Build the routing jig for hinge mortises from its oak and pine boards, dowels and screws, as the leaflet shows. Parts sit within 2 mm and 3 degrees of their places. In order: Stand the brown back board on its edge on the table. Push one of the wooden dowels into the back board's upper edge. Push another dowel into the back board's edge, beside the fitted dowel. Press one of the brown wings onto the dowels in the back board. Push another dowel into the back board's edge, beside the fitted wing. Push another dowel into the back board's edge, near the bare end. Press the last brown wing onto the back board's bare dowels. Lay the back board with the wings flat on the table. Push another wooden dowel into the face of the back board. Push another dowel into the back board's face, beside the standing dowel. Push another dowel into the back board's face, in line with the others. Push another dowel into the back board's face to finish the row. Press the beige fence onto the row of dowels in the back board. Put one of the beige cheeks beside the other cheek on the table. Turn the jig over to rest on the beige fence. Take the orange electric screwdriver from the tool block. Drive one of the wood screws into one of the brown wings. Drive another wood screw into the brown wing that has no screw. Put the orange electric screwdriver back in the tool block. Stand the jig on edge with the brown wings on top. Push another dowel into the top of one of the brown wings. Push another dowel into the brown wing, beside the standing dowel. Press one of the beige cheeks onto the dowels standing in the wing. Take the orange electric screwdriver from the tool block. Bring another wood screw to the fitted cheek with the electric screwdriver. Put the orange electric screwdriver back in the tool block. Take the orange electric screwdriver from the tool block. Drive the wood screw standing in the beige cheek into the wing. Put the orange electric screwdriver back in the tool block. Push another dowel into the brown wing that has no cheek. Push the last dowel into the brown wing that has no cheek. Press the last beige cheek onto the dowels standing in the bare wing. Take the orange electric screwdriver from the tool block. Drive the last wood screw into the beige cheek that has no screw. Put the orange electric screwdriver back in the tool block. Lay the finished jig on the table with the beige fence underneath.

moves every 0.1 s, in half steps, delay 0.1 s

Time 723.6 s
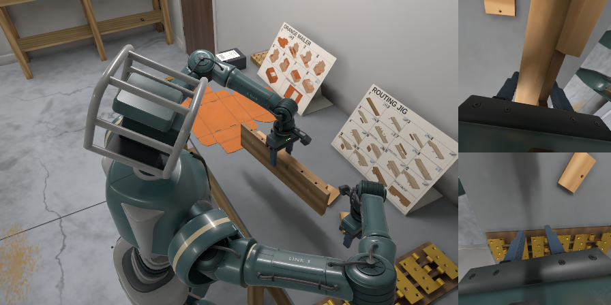C545 R584737390500600500581500559040e559662321 L538730466500600500420500440058e474654498

hold
B500501500
B500501500
B500502502
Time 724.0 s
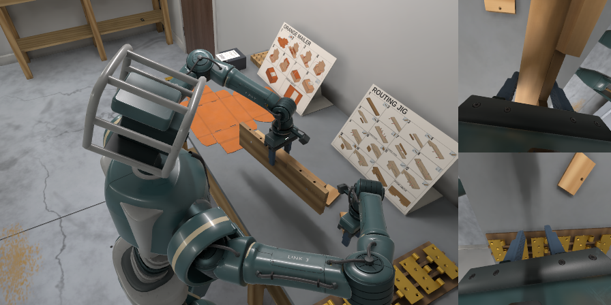C545 R583737391500600500581500559040e559662323 L537730467500600500420500440058e473654499

B500504503
B500505504
B499506505
B499507506
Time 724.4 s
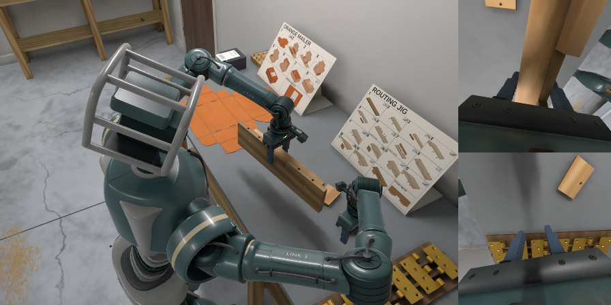C545 R582737393500600500580500560040e558662325 L536730469500600500420500439058e471654500

B499508506
B499509507
B499509508
B499510508
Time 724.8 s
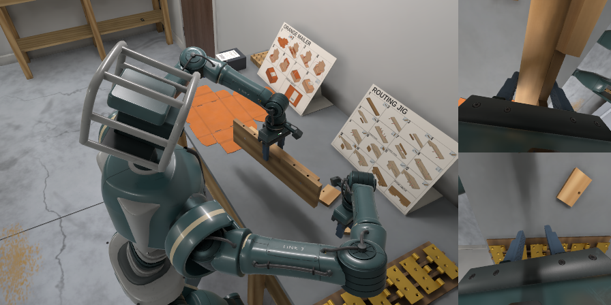C545 R580737399500600500579500561040e557662329 L532730473500600500422500438058e467654503

B499510508
B499511509
B498511509
B498511509
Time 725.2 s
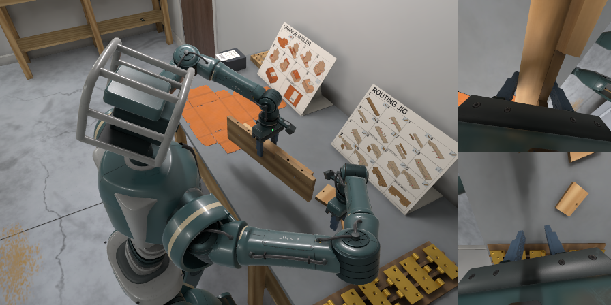C545 R577737406500600500577500563040e556662335 L527730479500600500423500436058e461654507

B499510508
B499510508
B499509508
B499509507
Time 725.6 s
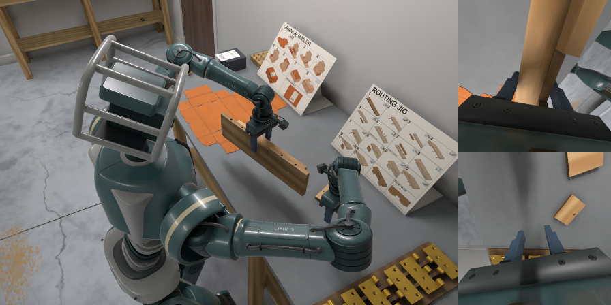C545 R573737412500600500576500565040e554662342 L522730484500600500425500434058e455654511

B499508506
B499507506
B499506505
B500505504
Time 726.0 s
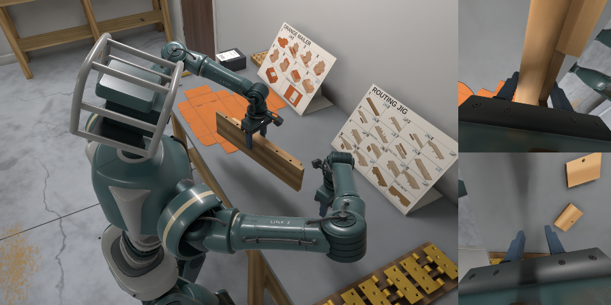C545 R571737417500600500575500567040e553662346 L518730488500600500426500433058e451654513

B500503503
B500502502
hold
hold
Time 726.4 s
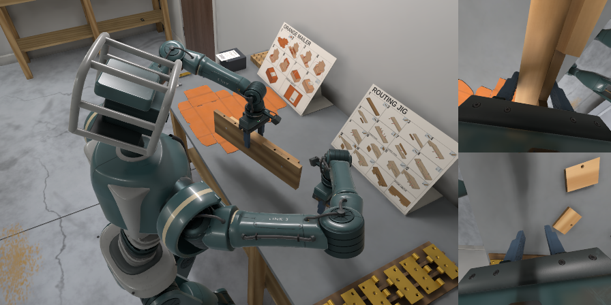C545 R570737419500600500574500567040e553662349 L516730490500600500427500432058e448654515

B500502501
B499503503
B499505504
B499506505
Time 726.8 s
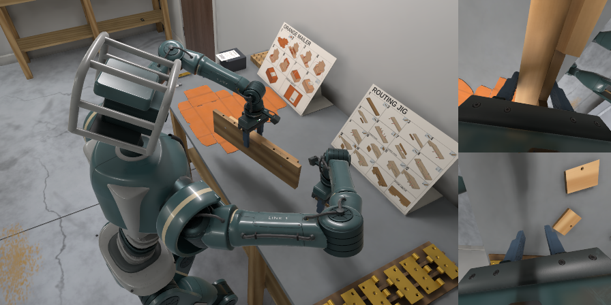C545 R569737420500600500574500568040e552662349 L515730491500600500427500432058e448654515

B500507505
B499507506
B499508507
B499509508
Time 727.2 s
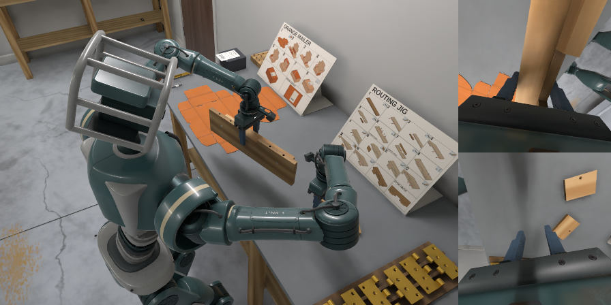C545 R566737424500600500573500569040e551662353 L512730494500600500428500431058e444654517

B499510508
B499511508
B499511508
B498511509
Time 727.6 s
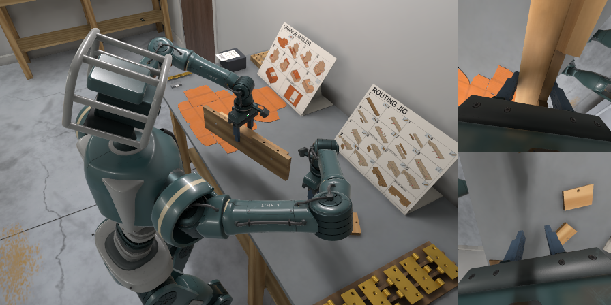C545 R563737431500600500571500571040e549662359 L506730499500600500430500429058e438654521

B498510509
B499510509
B499510508
B499510508
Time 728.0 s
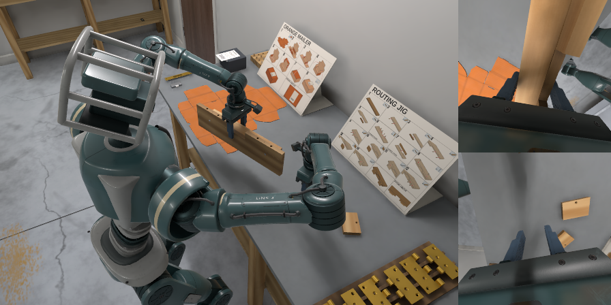C545 R559737437500600500569500572040e547662365 L500730504500600500432500427058e432654524

B499509507
B499508506
B499507506
B499506505
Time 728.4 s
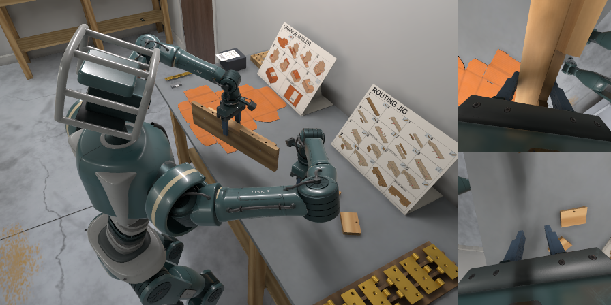C545 R555737442500600500568500574040e545662370 L496730508500600500433500426058e426654526

B500505504
B500504503
hold
hold
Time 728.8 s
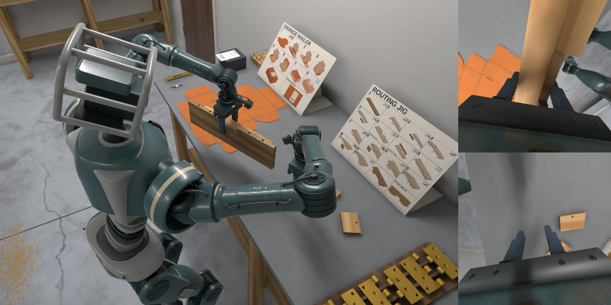C545 R553737445500600500567500574040e544662373 L493730510500600500434500425058e423654528

B500501501
B499502502
B499503503
B499504503
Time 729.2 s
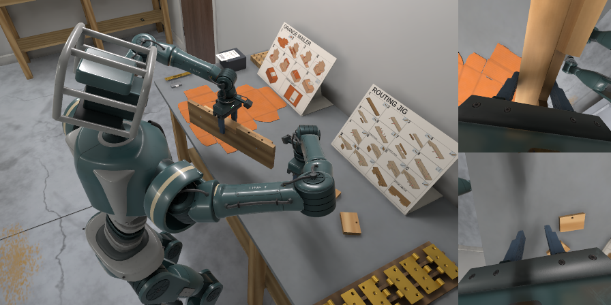C545 R553737446500600500567500575040e543662374 L493730510500600500434500425058e422654528

B500506504
B500507505
B499508506
B499508507
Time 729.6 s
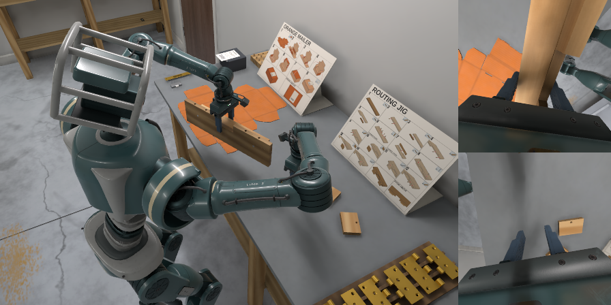C545 R551737449500600500566500575040e542662377 L490730513500600500435500424058e419654530

B499509508
B499509508
B499510508
B499511508
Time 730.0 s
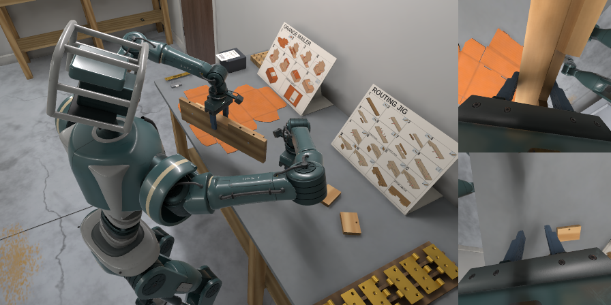C545 R547737455500600500564500577040e540662382 L484730517500600500437500422058e414654532

B498511509
B498511509
B499510509
B499510508
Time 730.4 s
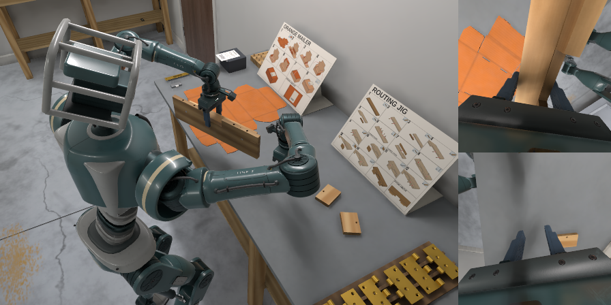C545 R542737461500600500562500579040e537662388 L477730521500600500439500421058e407654535

B499510508
B499509507
B499508507
B499507506
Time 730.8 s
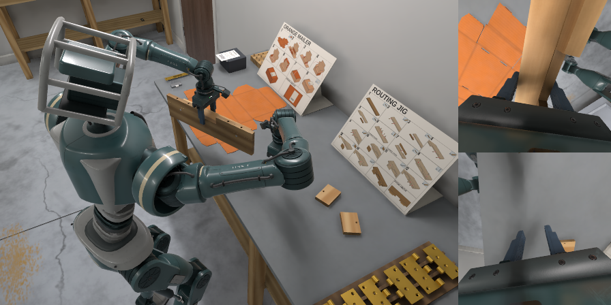C545 R538737466500600500560500580040e534662393 L472730525500600500441500419058e401654537

B499506505
B499505504
B500504503
B500503502
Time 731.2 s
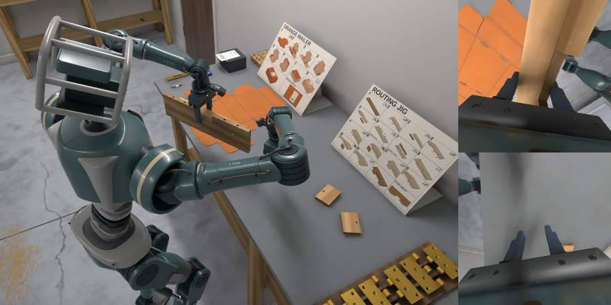C545 R535737469500600500559500581040e533662396 L468730527500600500442500419058e397654538

hold
hold
B500501501
B500503503
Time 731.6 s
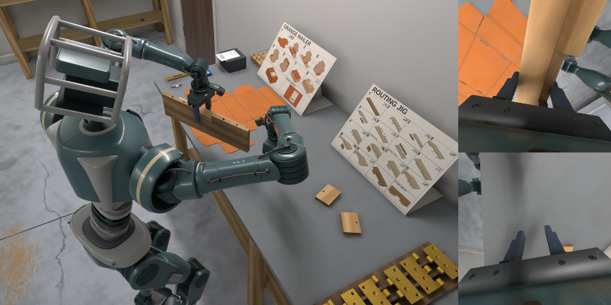C545 R534737470500600500559500581040e532662397 L468730528500600500442500418058e396654539

B499505504
B499506504
B499506505
B499507506
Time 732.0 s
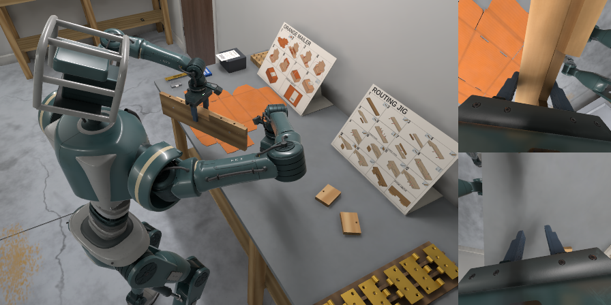C545 R532737472500600500558500582040e531662400 L465730530500600500443500418058e394654539

B499508507
B499509507
B499510508
B499510508
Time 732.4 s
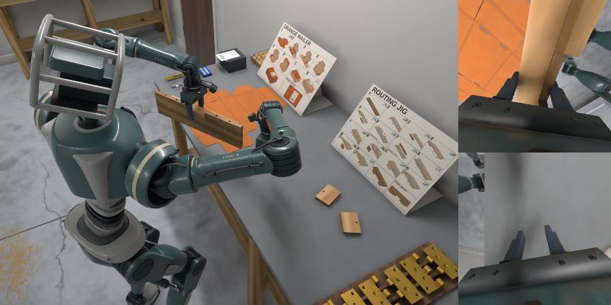C545 R528737477500600500556500583040e529662404 L459730533500600500445500417058e389654541

B499511509
B499511509
B499511509
B499510508
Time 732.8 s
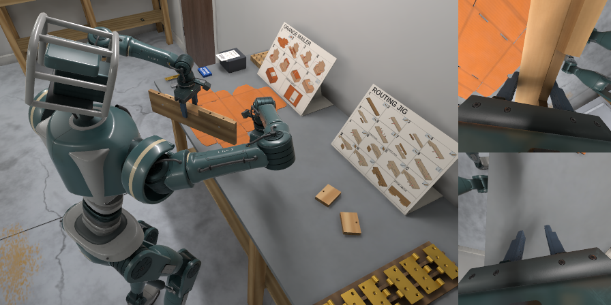C545 R523737482500600500554500584040e525662409 L453730537500600500447500415058e382654543

B498510508
B498510508
B499509508
B499508507
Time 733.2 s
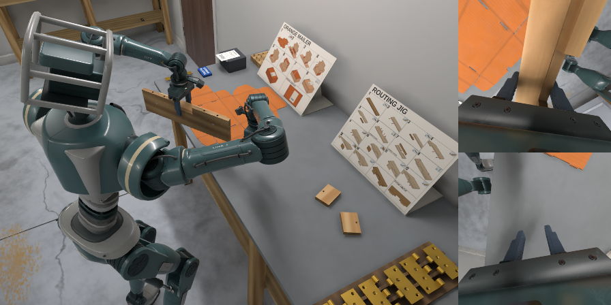C545 R518737487500600500552500586040e522662415 L446730540500600500449500414058e375654545

B499507506
B499506505
B500505504
B500504503
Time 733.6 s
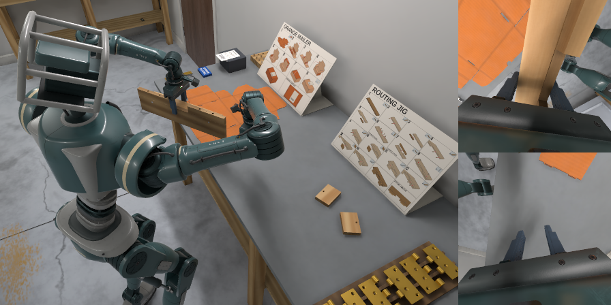C545 R514737491500600500550500586040e519662418 L442730542500600500450500413058e370654546

hold
B500501501
hold
B500502501
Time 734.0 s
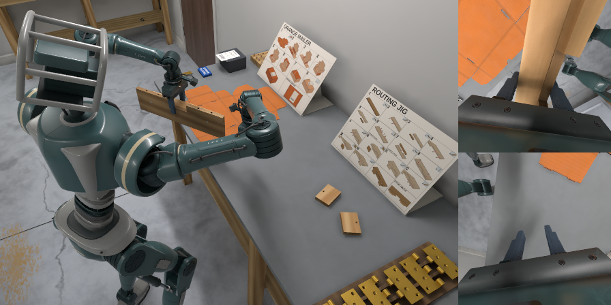C545 R513737492500600500550500587040e519662420 L441730543500600500451500413058e369654546

B499504502
B499505504
B499506505
B499507506
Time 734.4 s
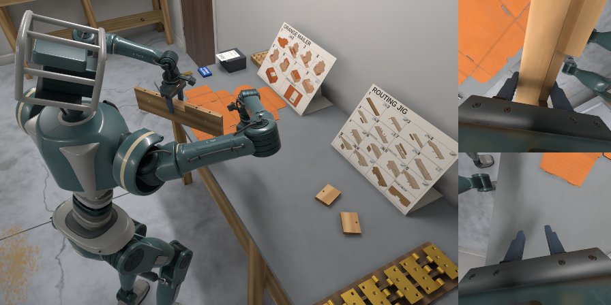C545 R511737494500600500549500587040e517662421 L438730544500600500451500413058e367654547

B499508506
B499509507
B499509508
B499510509
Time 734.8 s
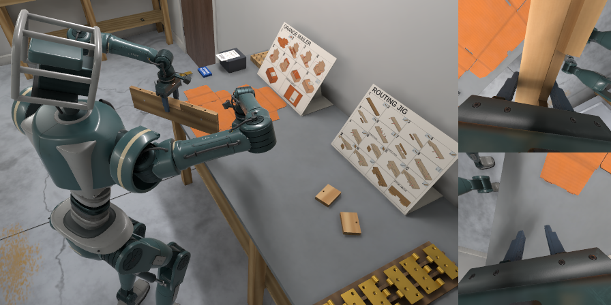C545 R508737497500600500548500588040e515662425 L434730546500600500453500412058e362654548

B499511509
B499511508
B499510508
B499510508
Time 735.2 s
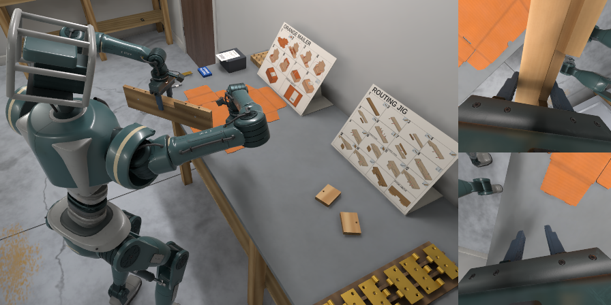C545 R502737502500600500546500589040e511662430 L427730549500600500455500411058e355654549

B499510508
B499510508
B499508507
B499507506
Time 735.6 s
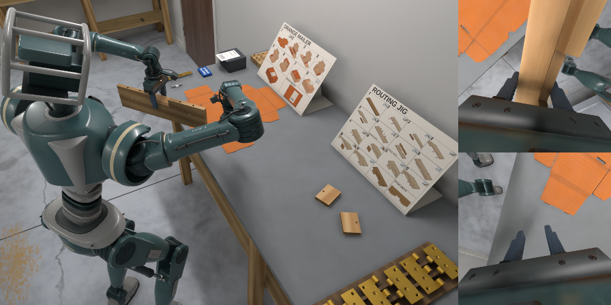C545 R496737507500600500543500590040e507662435 L420730553500600500458500409058e348654550

B499506505
B499505504
B499504503
B500502502
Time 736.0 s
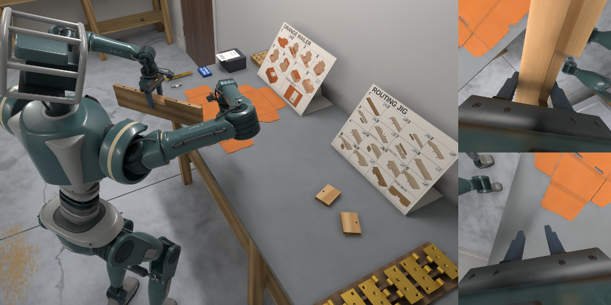C545 R493737509500600500542500591040e505662438 L416730554500600500459500409058e344654551

hold
B501500501
B502501502
B504501503
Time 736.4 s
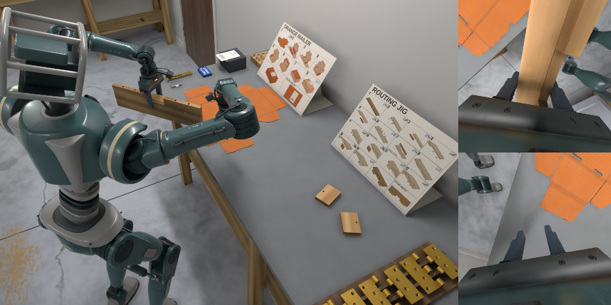C545 R492737510500600500542500591040e504662439 L415730554500600500459500409058e343654551

B505501504
B507501505
B508501506
B509501507
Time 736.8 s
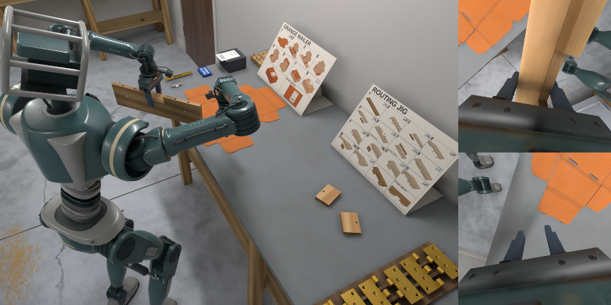C545 R492737513500600500541500591040e505662442 L415730557500600500460500408058e343654552

B509501507
B510501508
B511502508
B511502508
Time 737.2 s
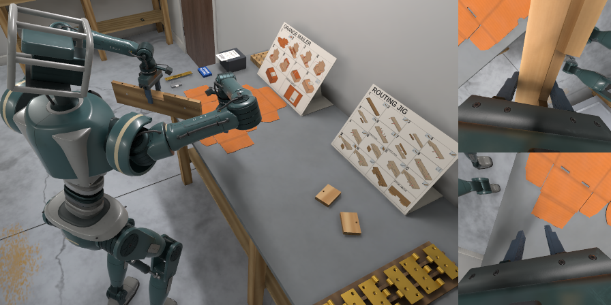C545 R492737521500600500538500592040e506662449 L414730562500600500462500407058e342654555

B510502508
B509501508
B509501507
B509501506
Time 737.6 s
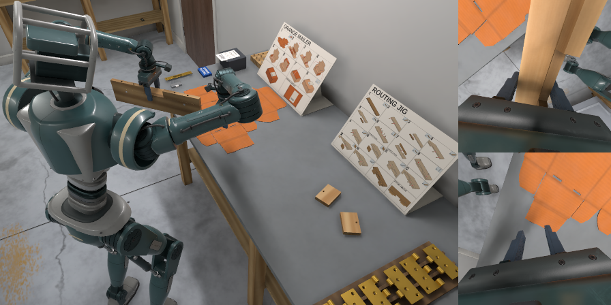C545 R491737527500600500536500593040e507662456 L412730567500600500465500406058e340654559

B508501506
B506501505
B504501504
B503500502
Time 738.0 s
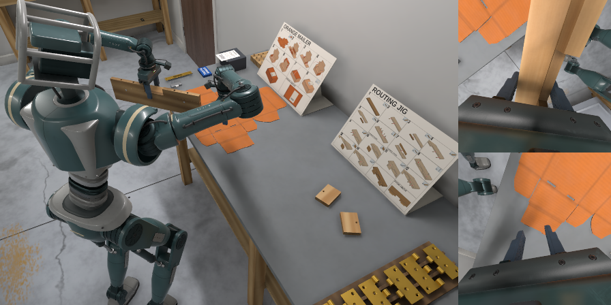C545 R491737532500600500535500594040e508662462 L411730571500600500466500406058e340654561

hold
B501500501
B502500501
L500496498500500498500 B503501502
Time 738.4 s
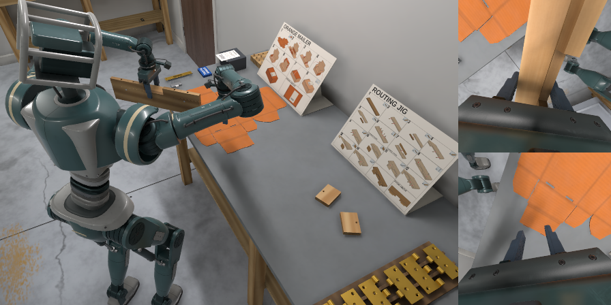C545 R491737533500600500534500594040e509662463 L411730571500600500466500406058e339654562

B505501503
L500496500 B506501505
B507501506
B508501507
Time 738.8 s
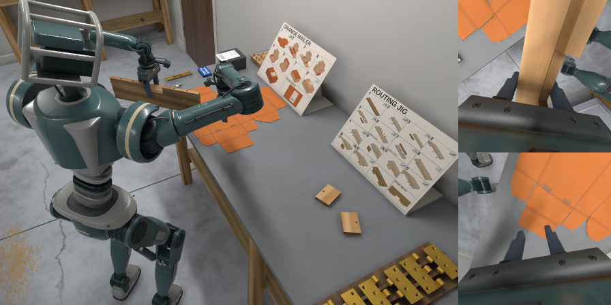C545 R491737537500600500533500594040e509662466 L410730574500600500467500405058e339654564

B509501507
B510501507
B511501508
B511502508
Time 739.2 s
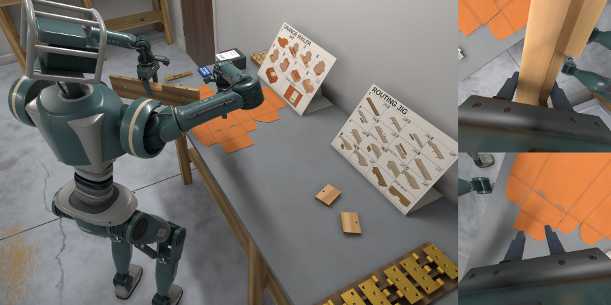C545 R490737542500600500532500595040e510662472 L409730577500600500469500405058e337654566

B510502508
B510501508
B509501507
B509501506
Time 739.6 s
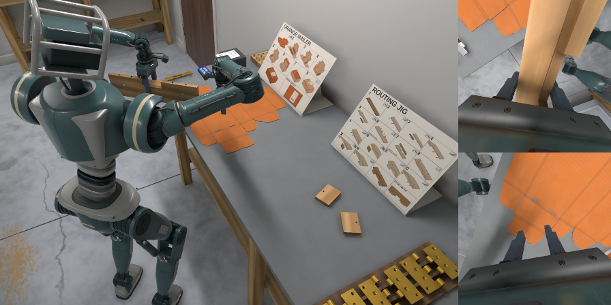C545 R489737550500600500529500596040e510662480 L407730583500600500472500404058e336654570

B508501506
B506501505
B504501504
B503501503
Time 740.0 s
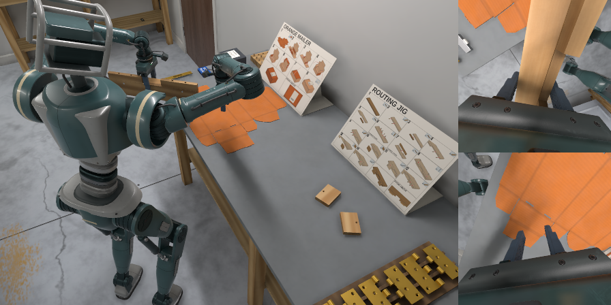C545 R488738555500600500528500596040e511662485 L406730587500600500473500404058e335654572

hold
B501500500
B502500501
B503500502
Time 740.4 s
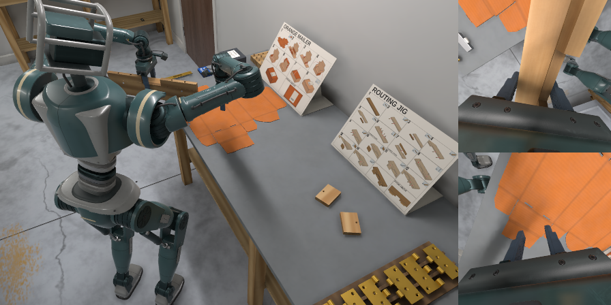C545 R488737556500600500527500596040e511662487 L405730587500600500474500404058e334654573

B505500504
B506501505
B508501506
B508501506
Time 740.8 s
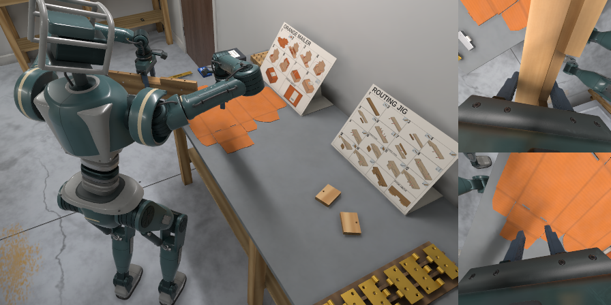C545 R488737559500600500526500597040e511662490 L405730590500600500475500403058e334654574

B509501507
B510502507
B510502508
B510501508
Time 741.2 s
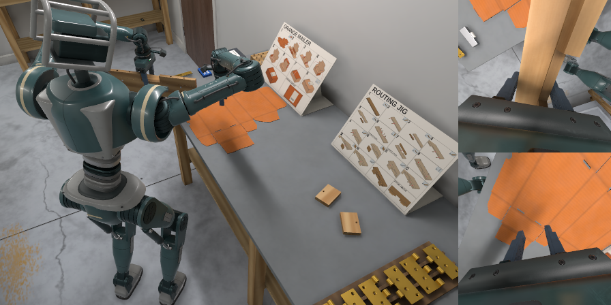C545 R487737564500600500524500597040e511662496 L403730593500600500476500403058e332654577

B510501508
B511501508
B510502507
B509501507
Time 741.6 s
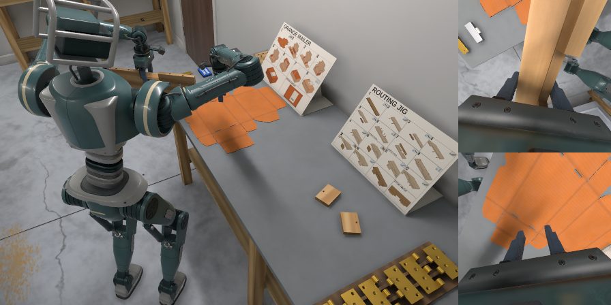C545 R485737572500600500522500598040e512662504 L401730599500600500479500402058e331654580

B507501506
B506501505
B505501503
B504500502
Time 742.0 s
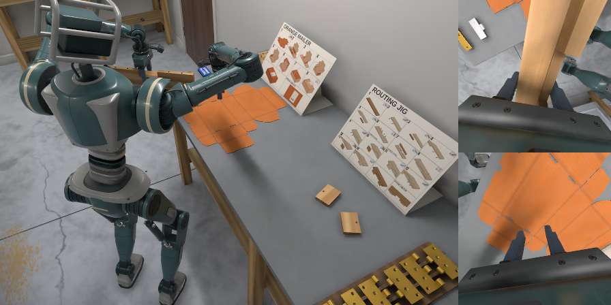C545 R484737577500600500520500598040e512662509 L399730602500600500481500402058e329654582

B502500502
hold
B501500501
B503501502
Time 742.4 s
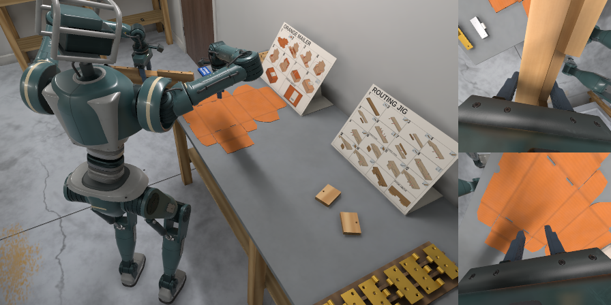C545 R484737578500600500520500598040e512662511 L399730603500600500481500402058e329654583

B505501503
B506501504
B507501506
B508501507
